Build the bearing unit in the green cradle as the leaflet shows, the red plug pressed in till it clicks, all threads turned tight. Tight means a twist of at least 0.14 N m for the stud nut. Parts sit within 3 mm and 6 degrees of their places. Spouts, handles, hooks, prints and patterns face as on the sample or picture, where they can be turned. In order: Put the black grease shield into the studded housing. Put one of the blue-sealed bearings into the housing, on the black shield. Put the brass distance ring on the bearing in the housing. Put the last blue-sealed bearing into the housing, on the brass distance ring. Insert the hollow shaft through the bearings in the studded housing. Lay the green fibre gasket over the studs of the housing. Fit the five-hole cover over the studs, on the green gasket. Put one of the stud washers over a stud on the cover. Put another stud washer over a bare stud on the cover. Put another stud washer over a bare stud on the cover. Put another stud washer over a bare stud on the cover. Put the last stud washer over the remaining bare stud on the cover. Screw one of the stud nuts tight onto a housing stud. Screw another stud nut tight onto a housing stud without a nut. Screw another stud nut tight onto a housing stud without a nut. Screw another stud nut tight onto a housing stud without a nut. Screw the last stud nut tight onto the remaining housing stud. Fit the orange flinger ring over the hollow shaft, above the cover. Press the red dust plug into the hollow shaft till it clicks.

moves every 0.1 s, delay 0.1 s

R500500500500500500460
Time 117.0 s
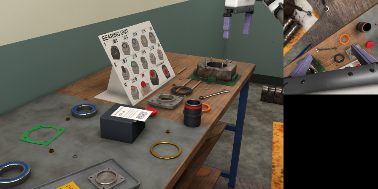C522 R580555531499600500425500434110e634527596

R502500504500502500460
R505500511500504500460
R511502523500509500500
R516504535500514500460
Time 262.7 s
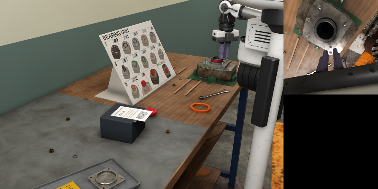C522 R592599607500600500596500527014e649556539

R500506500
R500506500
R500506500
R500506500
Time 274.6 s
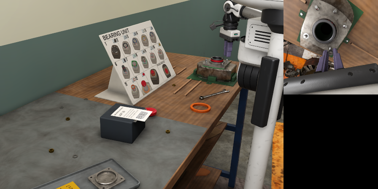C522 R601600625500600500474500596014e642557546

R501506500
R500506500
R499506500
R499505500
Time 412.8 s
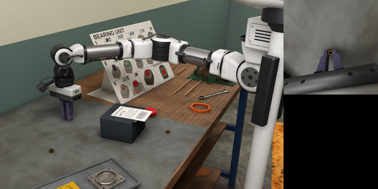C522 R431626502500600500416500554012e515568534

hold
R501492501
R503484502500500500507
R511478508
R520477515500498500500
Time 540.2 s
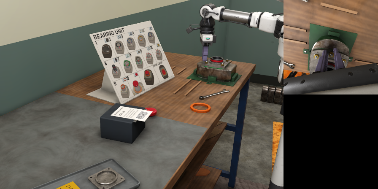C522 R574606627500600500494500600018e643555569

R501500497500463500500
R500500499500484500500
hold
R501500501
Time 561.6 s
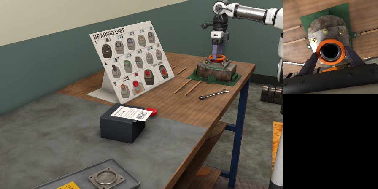C522 R588601621501600499549500587076e657552563

R500513500
R500516500
R500516500
R500515500
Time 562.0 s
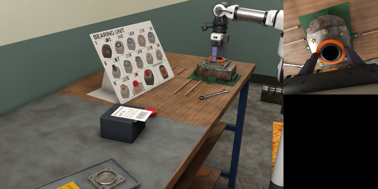C522 R588604621501600500549500587077e657553564

R500514500
hold
hold
R500506500
R500501500499500500510
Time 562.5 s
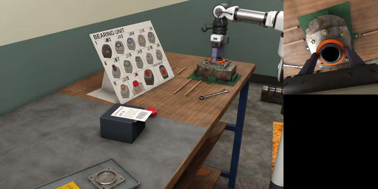C522 R588605621500600500549500587076e657554564

R500500499
hold
hold
R500500500
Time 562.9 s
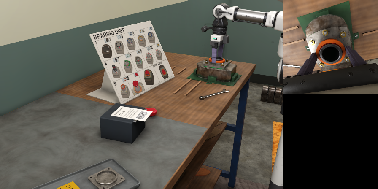C522 R588605620501600500549500587086e657554564

hold
hold
hold
R500491500
R499482499
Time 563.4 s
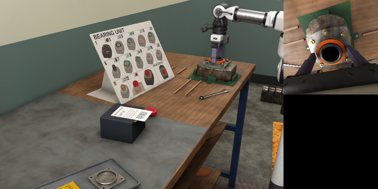C522 R588605621500600499549500587086e657554564

R496475495500499500500
R491476488500498500484
R482482477500497500500
R473490466500496500500
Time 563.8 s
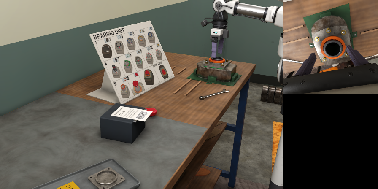C522 R586596619500600499548500588086e656549563

R466496457500495500500
R463499453500495500500
R462500451499495500500
R462501452499495500500
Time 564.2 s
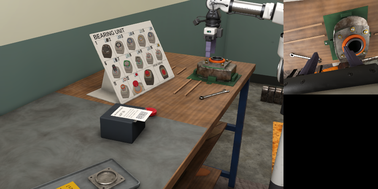C522 R574593603500600500543500590070e654546563

R462501452499494500500
R462500452500494500500
R462500452500495500500
R462500451500495501500
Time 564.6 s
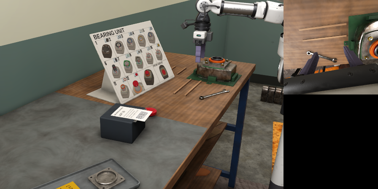C522 R559594584501600500536500593070e646544565

R462501452499495501500e467497507
R462502452499494500500e463498507
R462505452499495500500e459498506
R462507452500495500500
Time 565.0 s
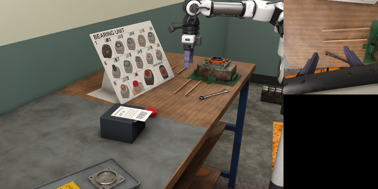C522 R543594564500600500529500596070e633542568

R463510453500494500500
R463513454500494500500
R464517454500495501500
R464519455500495501500
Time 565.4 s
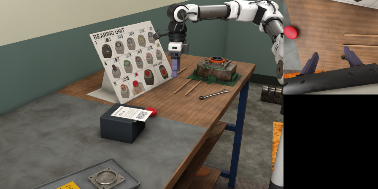C522 R528598545501600500521500598070e615540569

R465522455500494501500
R465525457500494500500
R467528459499495500500
R469528462499495501500
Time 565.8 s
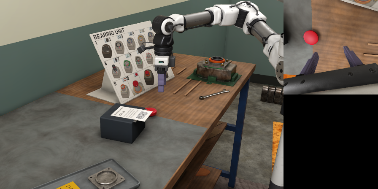C522 R514606527500600500514500599070e595543566

R476522470500496501500
R484516480
R492508491500499500500
R498503497
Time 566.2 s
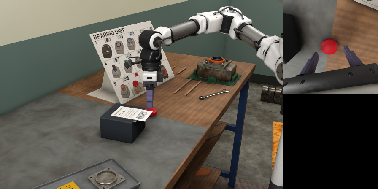C522 R504616514500600500508500600070e580547562

hold
hold
hold
R500507502
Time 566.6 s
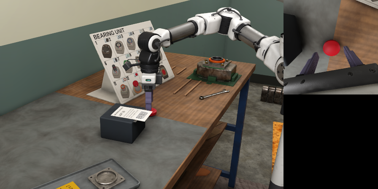C522 R503616513500600500508500600070e579547562

R501514503500500501500
R501518502
R500516501
R500510500
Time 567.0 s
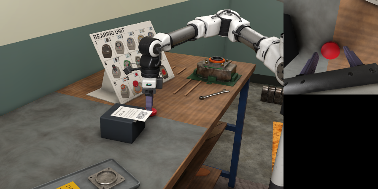C522 R504622514500600500508500600070e579549562

hold
hold
R500500500501500500460
R499500500501500500460
R500500500500500500460
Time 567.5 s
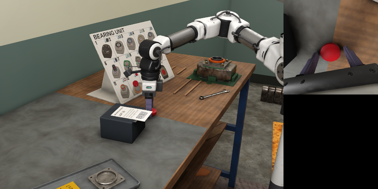C522 R504623514499600500508500600070e579550563

R500500500500500500460
R500500500500500500460
R500500500500500500490
R500500500500500500490
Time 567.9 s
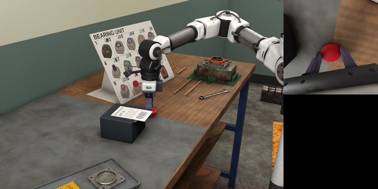C522 R503623514500600501508499600051e579550562

R500500500500500500490
hold
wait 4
R500492500
R501483502
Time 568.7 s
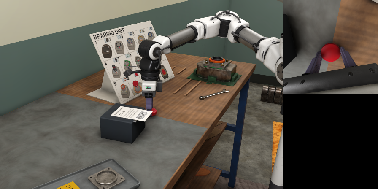C522 R503623514500600501508499600051e579550562

R506476507500501500500
R513475515500502500500
R521475526500504500500
R528474535500505500500e542491512
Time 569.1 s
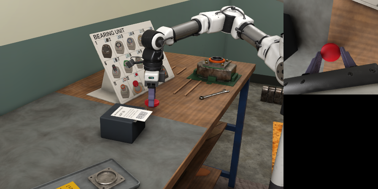C522 R507614518499600501509500600051e583546563

R533474541500506499500
R534476543500506499500
R534477543500507499500
R535479543500507500500
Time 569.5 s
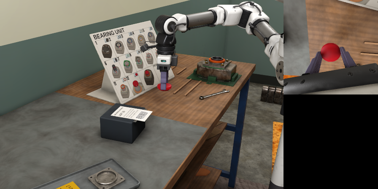C522 R521603537499600501519500598051e606542568

R536482544500506500500
R535484545500506500500
R535486546500507499500
R536488546500507499500
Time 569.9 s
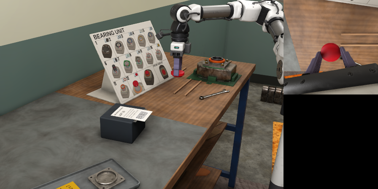C522 R536596555499600500528500596051e625540568

R537490546500506500500
R536492547500506500500
R536495547500506500500
R537497547500507500500
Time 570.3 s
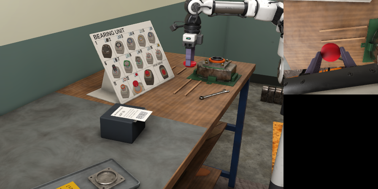C522 R548593571499600500535500594051e637541567

R537499547500507500500
R537499547501506499500
R537500547501506499500
R537500547501506500500
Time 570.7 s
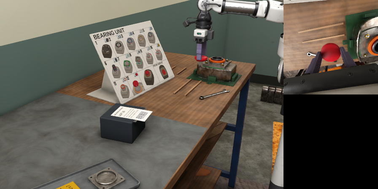C522 R563592590500600500543500590051e648543564

R537500547500506500500
R537500547500506500500
R535502546500506500500
R533504543501506500500
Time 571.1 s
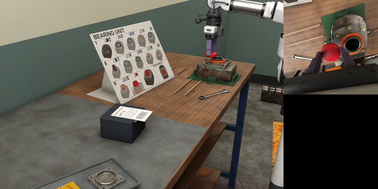C522 R578592609500600499551501586051e654546562

R525507532501505500500
R517508521
R507505510
R502502504500501500500
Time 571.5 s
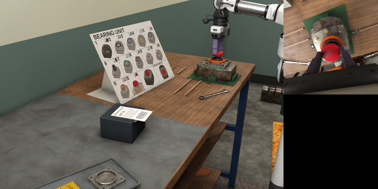C522 R588595621499600500556500583051e656548562

hold
hold
hold
R500502499501500499500
R499504499
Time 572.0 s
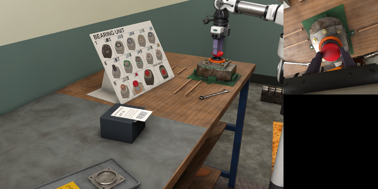C522 R588595621499600500556501583051e656548563

R499505500
R500505500
R500506500
R500507500
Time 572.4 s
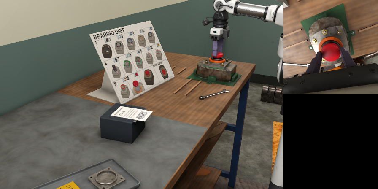C522 R588597621500600501556499583051e656549563

R500509500
R500510500
R500510500
R500512500
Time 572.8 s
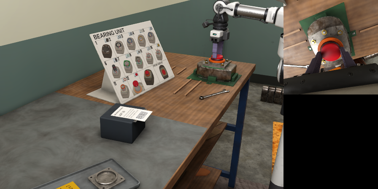C522 R588600621500600501557500583051e657550563

R500513500
hold
hold
R500506500
R500501500499500499513
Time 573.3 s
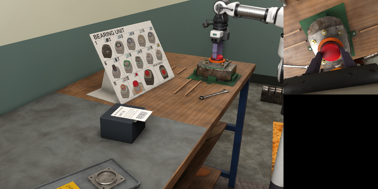C522 R588600621500600501556499583051e657550563

R500500500
hold
hold
hold
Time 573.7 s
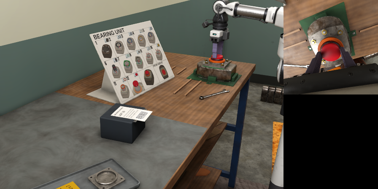C522 R588600621501600500556499583055e656550563

hold
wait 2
R501495501
R501491501500500500460
R501491500500500500460
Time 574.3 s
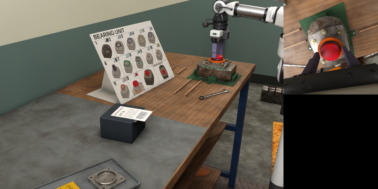C522 R588599621501600500557499582064e656550563

R500496499500500500460
hold
R500501500500500500460
R500500500500500500473
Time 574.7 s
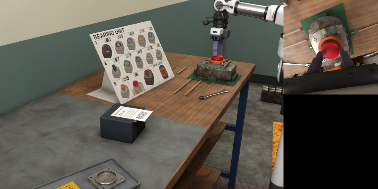C522 R588597621501600500557499582039e656549563

hold
R500500500
hold
R500503501
R500505500
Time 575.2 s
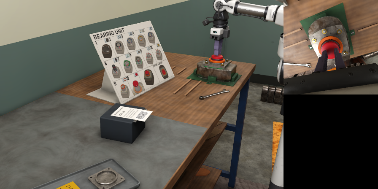C522 R588597621501600501557499582020e656549563

R500507500
R500507500
R501509500
R500512500
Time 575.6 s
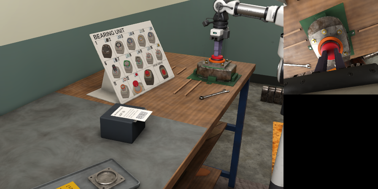C522 R588598621501600501557499582020e656549563

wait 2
R501514500
R501517500
R501519500
R500520500
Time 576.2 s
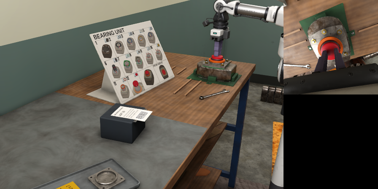C522 R588598621500600502557499582019e657549563

R500520500
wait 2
R500509500
R500499500
R500497500
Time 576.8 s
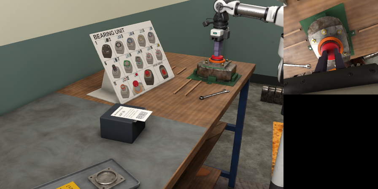C522 R588598621501600500557499582019e656549563

hold
hold
hold
R500500500
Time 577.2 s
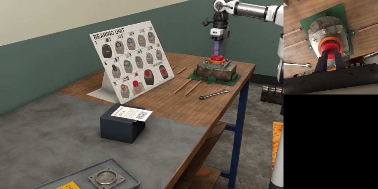C522 R588598621501600500556499583020e656549563

hold
R500499500
R500493500
R500485499
R501471497
R502462492
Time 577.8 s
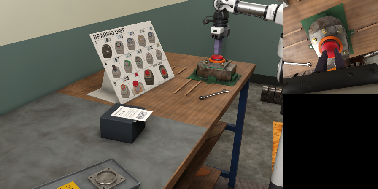C522 R588595621501600500557499582020e656547562

R504459482
R506463471500500500540
R508468462500500500540
R510472456499500500540e522487481
